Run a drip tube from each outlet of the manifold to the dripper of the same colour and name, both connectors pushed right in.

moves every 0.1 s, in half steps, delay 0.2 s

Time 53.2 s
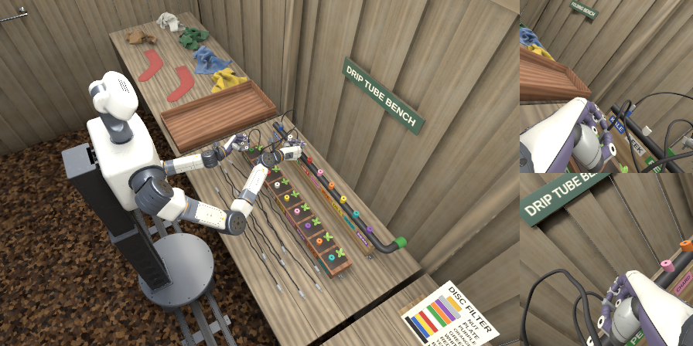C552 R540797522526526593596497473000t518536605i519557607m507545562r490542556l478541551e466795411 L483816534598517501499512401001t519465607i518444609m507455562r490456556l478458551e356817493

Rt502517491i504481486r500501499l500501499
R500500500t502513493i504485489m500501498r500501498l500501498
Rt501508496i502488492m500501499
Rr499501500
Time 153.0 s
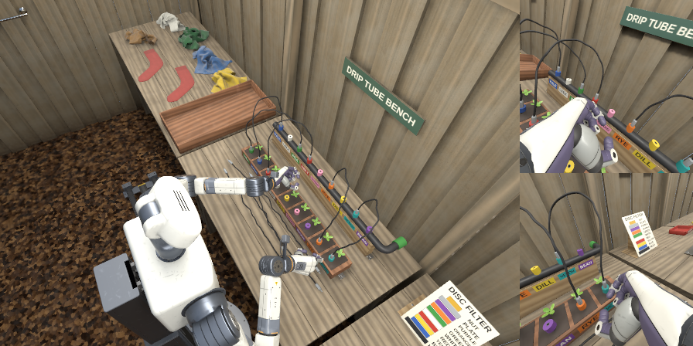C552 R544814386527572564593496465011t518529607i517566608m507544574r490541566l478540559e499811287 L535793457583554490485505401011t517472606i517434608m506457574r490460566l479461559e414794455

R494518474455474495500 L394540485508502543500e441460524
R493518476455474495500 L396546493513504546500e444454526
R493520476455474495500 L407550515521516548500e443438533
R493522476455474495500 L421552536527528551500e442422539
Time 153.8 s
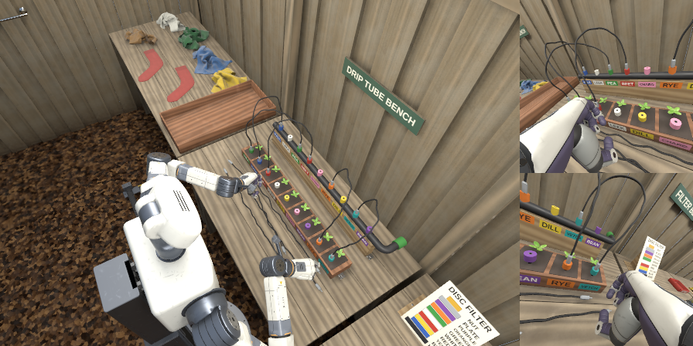C552 R540822372518598513598481509011t518529607i517566608m507544574r490540566l478539560e514803283 L493809459536593500465514407011t517472606i517434608m506457574r490460566l479461559e389772467

R490522476456474496500e525484505 L443552558534540546500
R490522476458476497500e525484505 L443552558534538546500
R494518478461478497500 L447550555532536545500
R494518483467480498500 L453546547528534541500
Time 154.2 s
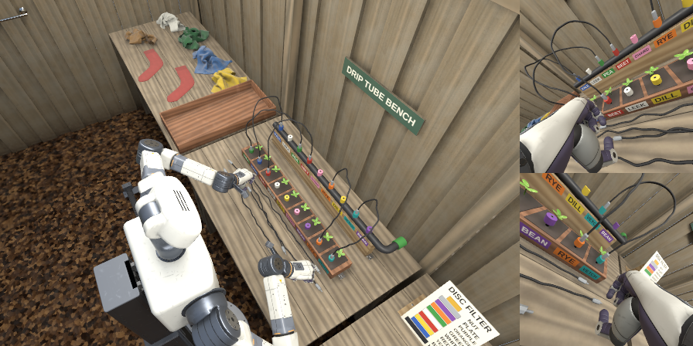C552 R539827366521597485593485533011t518529607i517566608m507544574r490540566l478539560e518800284 L480820472505598518435517426011t517472606i517434608m506457574r490460566l479461559e383759471

R494514485474484497500 L461536538524528531500
R495510488480488498500 L468528528517520523500
R497506494489494499500 L482516515508510514500
L494506506503504506500
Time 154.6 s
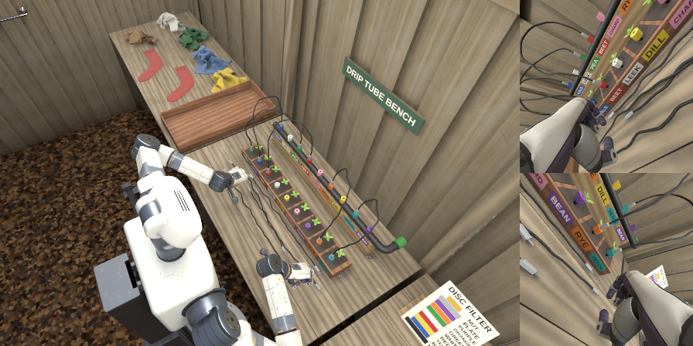C552 R537830361527590466587493549011t518529607i517566608m507544574r490540566l478539560e522798285 L469829483485591539416508447011t517472606i517434608m506457574r490460566l479461559e381754472

hold
R500500500
hold
hold
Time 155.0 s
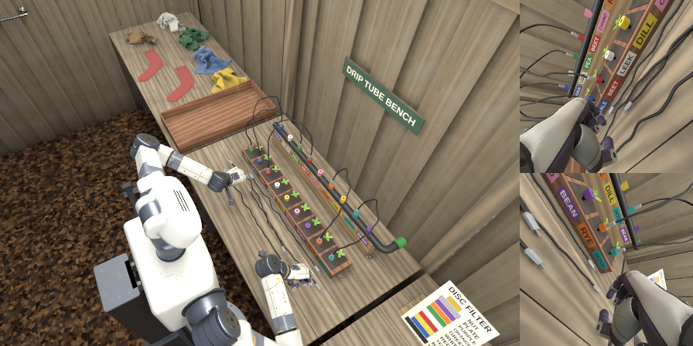C552 R537831360528588462585495552011t518529607i517566608m507544574r490540566l478539560e522798285 L466830485481588543413505452011t517472606i517434608m506457574r490460566l479461559e380753472

B500504500
B500515500
B500532500
B499546500
B499555500
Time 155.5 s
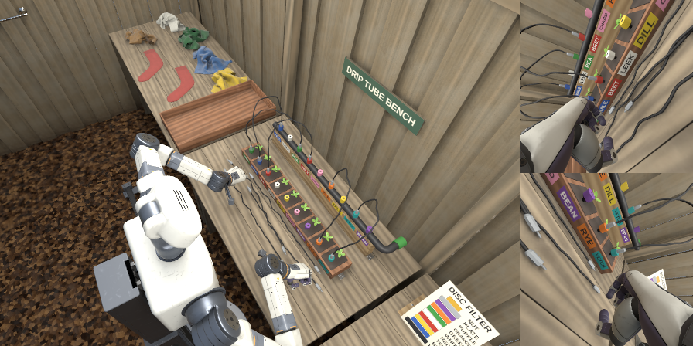C552 R536831362528588463585495552011t518529607i517566608m507544574r490540566l478539560e521798287 L466830486481588544413505452011t517472606i517434608m506457574r490460566l479461559e379754474

B499556500
B499551500
B499538500
B500522500
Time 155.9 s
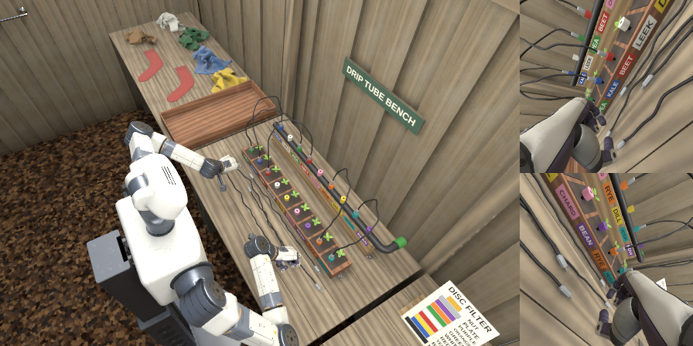C552 R525830381528588462585495552011t518529607i517566608m507544574r490540566l478539560e510798305 L454831506481588543413505451011t517472606i517434608m506457574r490460566l479461559e369754492

hold
hold
hold
hold
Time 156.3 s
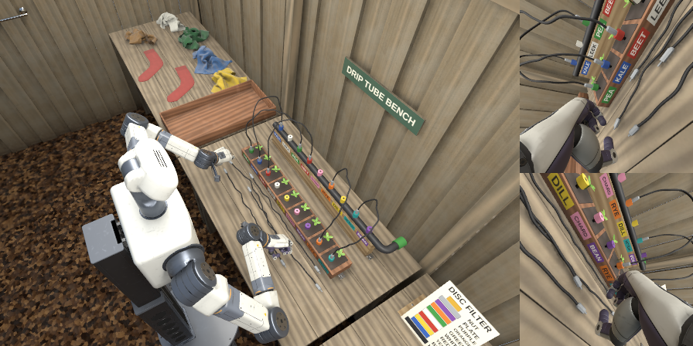C552 R519830391528588462585495552011t518529607i517566608m507544574r490540566l478539560e505798316 L449831516481588543413505451011t517472606i517434608m506457574r490460566l479461559e363753502

hold
hold
hold
hold
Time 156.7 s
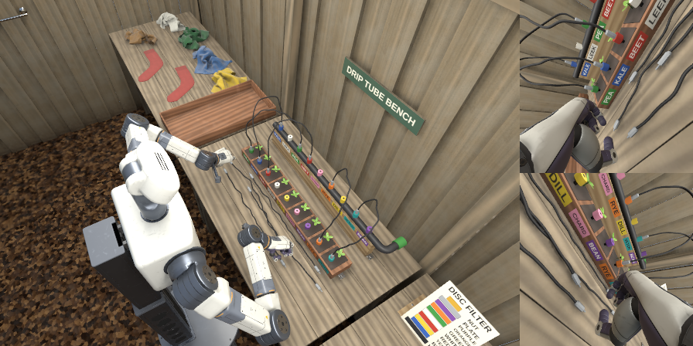C552 R520831390528588462585495552011t518529607i517566608m507544574r490540566l478539560e505798315 L449830515481588543413505452011t517472606i517434608m506457574r490460566l479461559e363754501

R499522497 L500520496
R497542501 L500542496500502500500
R497556501 L500558496
R496554503 L501556498501502498500
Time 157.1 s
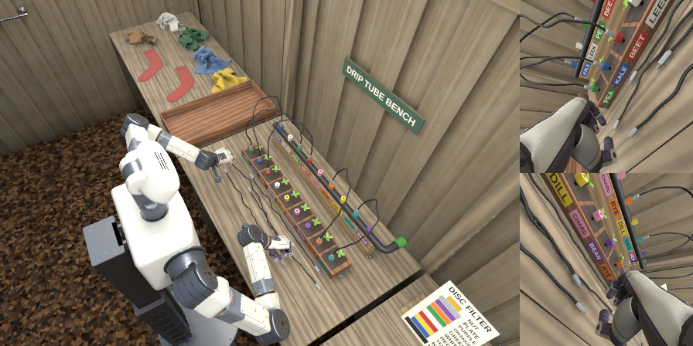C552 R520832390528588463585495552011t518529607i517566608m507544574r490540566l478539560e505798315 L450832515481588543413505452011t517472606i517434608m506457574r490460566l479461559e364754501

R497552501 L499552497
R498546499 L499544497500502500500
R498536499 L501534498
R500526500e500500500 L501526498
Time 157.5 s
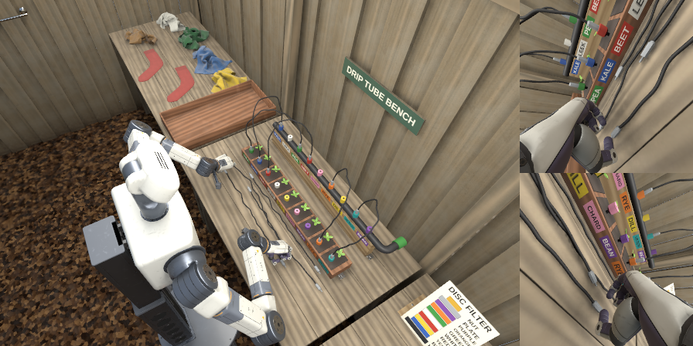C552 R519843390528588462585495552011t518529607i517566608m507544574r490540566l478539560e501800314 L449843514482588544412505453011t517472606i517434608m506457574r490460566l479461559e364762499

R500514500 L500514500
hold
hold
hold
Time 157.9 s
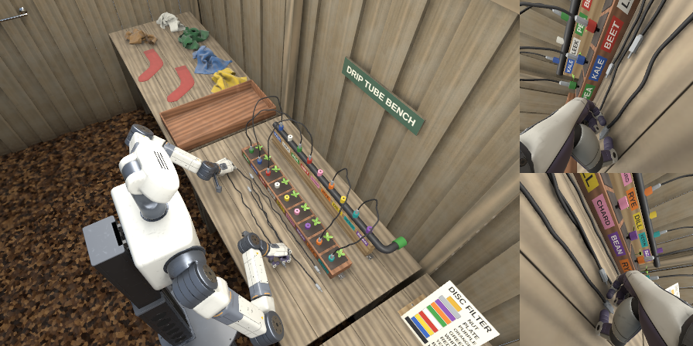C552 R519849390528588462585495552011t517529606i517566608m507544574r490540566l478539560e500801314 L450849514482588544412505453011t517472606i517434608m506457574r490460566l479461559e365766498

Rt501505500i501495500 L502502501t500496500i501505500
R503502499 L501504503
Ri500495500 Li500505500
Rt500502500i500495500 L500502500t500498500i500505500
Ri500495500 Lt500498500i500505500
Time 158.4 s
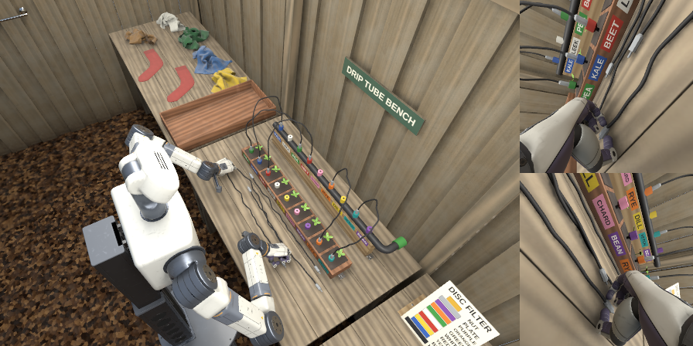C552 R519849390528588462585495552006t517532606i518562608m507544574r490540566l478539560e500801314 L450849514482588544412505453007t517469606i518438608m506457574r490460566l479461559e365766498

R501502498t500498500i500495500 Lt501498500i501505500
Rt501503498i501495497 L499502502t500498500
R499502497t502515492i503487491m500500497r500500498l501501498 Lt501491495i502510494m500500498r500500499l500500499
Rt504525485i505480484r500500497 Lt502481488i504518486m501500497r500500497l500500497
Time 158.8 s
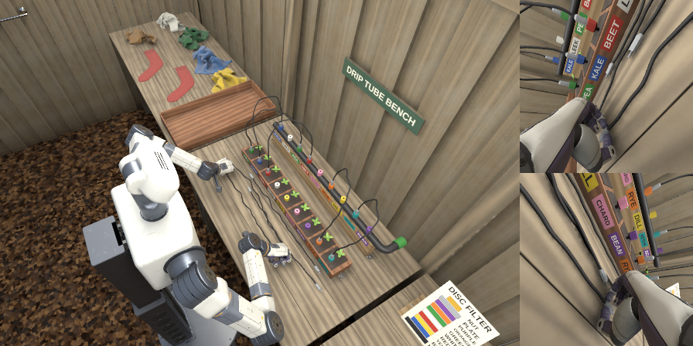C552 R520849390528588463585494552003t517533606i518558608m507544574r490540566l478539560e500801314 L450849514482588544412505453003t517467606i518442608m506457574r490460566l479461559e365766498

Rt504526483i506477482m500500497r500500497l501500497 L498502499t503477485i505521483
Rt503525484i505477483m500500497r500500497l501500497 Lt503481488i504518487m500500497r500500497l501499497
Rt502520489i504480487m500500497r500500497 Lt502483490i503517489m500500497r500500497l501499498
Rt502516492i504483490m500500497r500500497l500500498 Lt503482488i504518487m500500497l501499498
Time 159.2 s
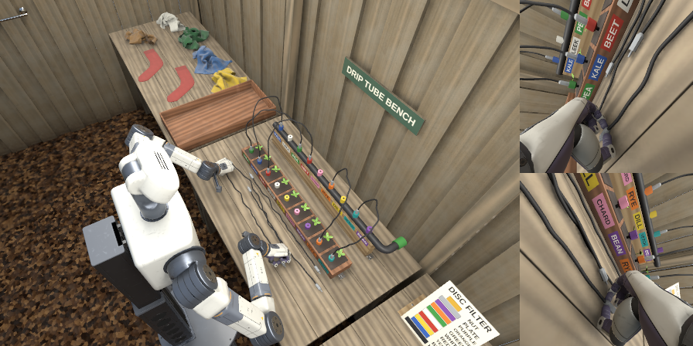C552 R519849390528588462585495552000t518536605i519557607m507544571r490540564l479539557e500801313 L449849514482588544412505453001t517466606i519443608m507457572r490460564l479461557e365766498

R500496500t502514492i503484490m500500497r500500497l500500498 L500496500t503478485i504521484m500500497r500500497l500500498
R500478500t503517490i504482488m500500497l500500498 L501478498t504476483i505523482m500500497l500500498
R502454501502500501500t503516491i504483489m500500497r500501497l500501498 L505454496499500497500t503478485i505521484m500500497r500499497l500500498
R509432500511500501500t502511494i503487492m500500497l500501498 L513432489495500493500t502482488i504518487m500500497r500499497l500499498
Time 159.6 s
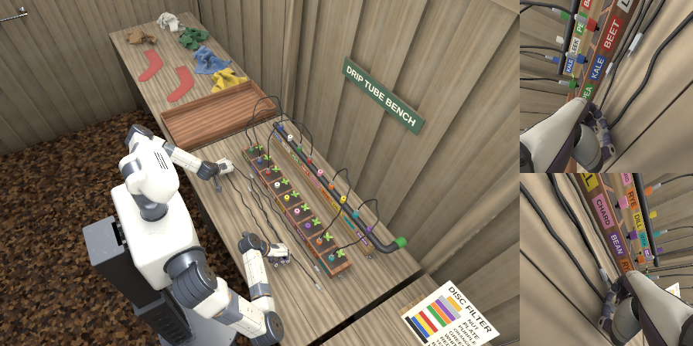C552 R519849390528588462585495552000t517536605i518557608m507544567r491540560l479539554e500801313 L449849514482588543412505453001t518466606i519443608m507457568r490460561l479460554e365766498

R515420497521500503500m500500497l500501498 L525420480488500484500t500486491i503514491m500500497l500499498
R529416489536502506500m500501498r499501499e520468443 L541418468478498474500t499490494i502511493m500500497r500499498l500499498
R539418487547504506500l500501499e517460423 L553418458470496463500m500499498
R541426488553506507500t501513493i503486491r499501499 L556426453466494458500r500499499l500499499
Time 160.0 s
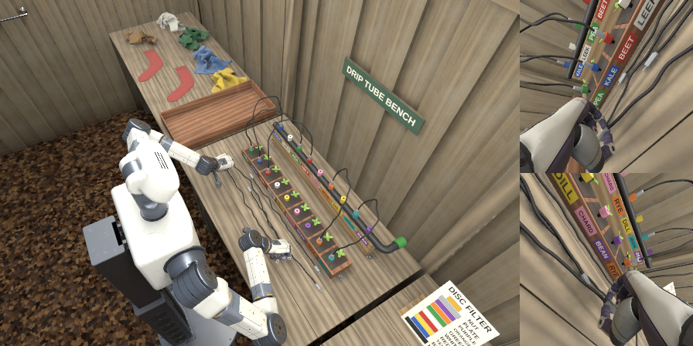C552 R521836390527591469586492551000t518535605i518557608m507544564r491540557l479541552e503798310 L452837511487591540412508453000t519465606i519443608m507457564r490459557l478459552e364758500

R531438494553506507500t501512494i503487492r500502499 L553436454467494457500
R523450499553506507500 L548448454467492457500t500488493i503512492m500499500r500499500
R519456503554508505500 L546454454467492457500t500489494i502511493
R518460505554510505500 L546460454467490457500
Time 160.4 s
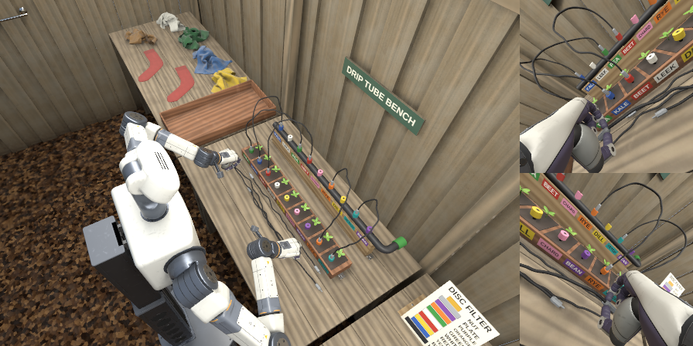C552 R528821389522597502588479543001t518535605i518557608m507545562r490542556l478541551e504791295 L464822502512597519418521447001t519465606i519443608m507456562r490458556l478458550e362751502

R517462507554512505500e479486456 L546462454467490457500
R512466511552514506500 L545464452469486458500e501540489
R506468517551514507500 L546466450467484457500
R502470522551516507500 L546468450468484459500
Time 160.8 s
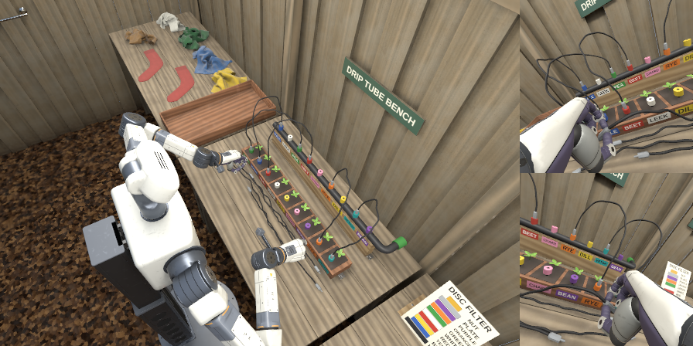C552 R532812392520591538591469527001t517535605i518557608m507545562r490543556l478542551e500787284 L475812491541591499430531435001t518465606i518443608m507455562r490457556l478458550e361753501

R500470525551518507500 L541470450468482459500
R493470530548520508500 L536470451468480462500
R486474533544520508500 L529474456469480465500e510592448
R483480532537518507500i503486491 L522478464474482472500
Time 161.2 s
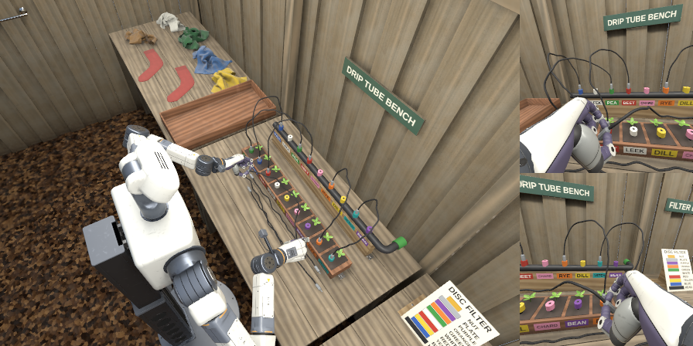C552 R533805397521573565595468504001t517535605i518557608m507545562r490543556l478542551e493791282 L485805480567573486448532421001t518465606i519443608m507455562r490457556l478458550e362768495

R486484526528514507500i503487492 L516484475479486479500
R492490514514508503500e481520522 L508490486490492490500
R498498504504504500500e496504507 L503498495
hold
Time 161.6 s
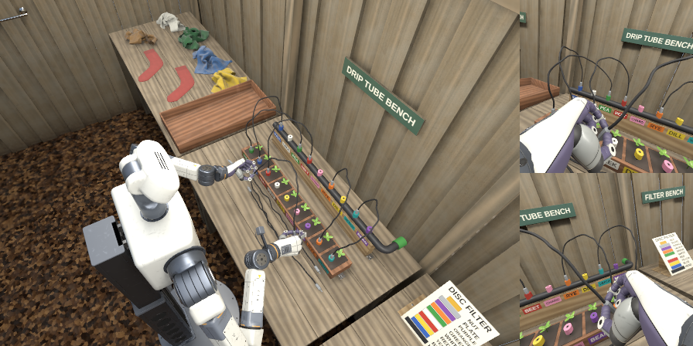C552 R530799404527554580596475484001t517535605i518557608m507545562r490543556l478542551e483802290 L491799472582554483465525410001t518465606i519443608m507455562r490457556l478458550e364784486

R500502500 L500502500500500500500
L500500500
hold
R499500502
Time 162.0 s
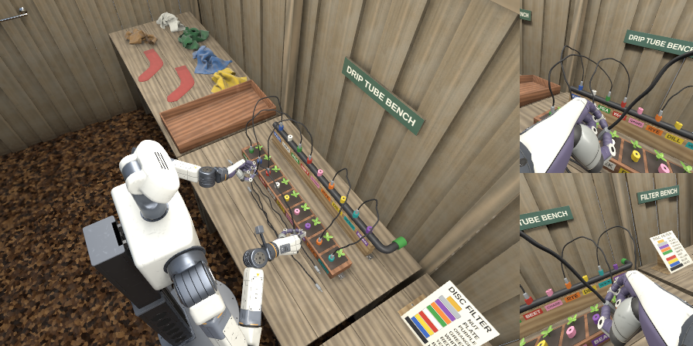C552 R530799404528553580595476482001t517535605i518557608m507545562r490543556l478542551e482803291 L491799472583553484467524409001t518465606i519443608m507455562r490457556l478458550e365786484

R499500502
hold
hold
hold
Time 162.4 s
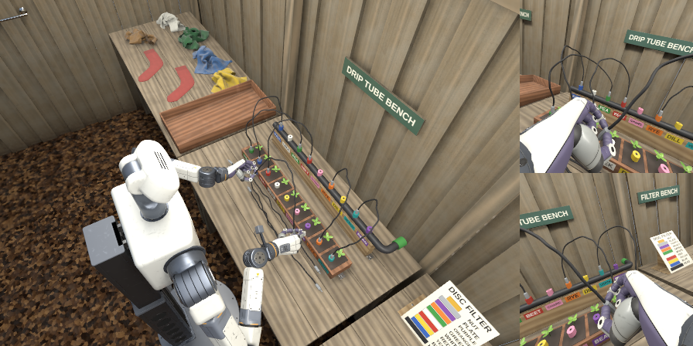C552 R530799405528553580595476482001t517535605i518557608m507545562r490543556l478542551e482803291 L491799472583553484467524409001t518465606i519443608m507455562r490457556l478458550e365786484

hold
hold
hold
hold
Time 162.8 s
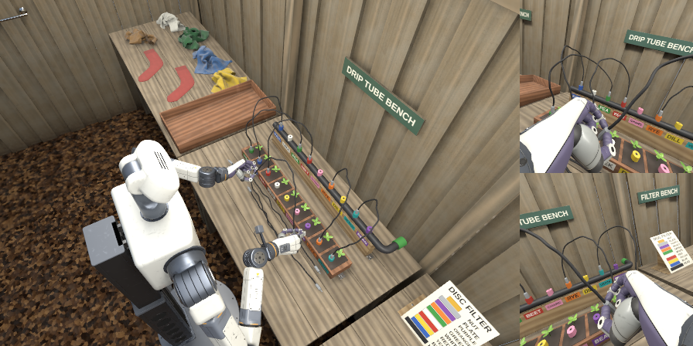C552 R529799405528553580595476482001t517535605i518557608m507545562r490543556l478542551e482803291 L491799472583553484467524409001t518465606i519443608m507455562r490457556l478458550e365786484

hold
hold
R497506519505502503500 L531490501494498494500
R495512538512504507500 L563480503485496490500
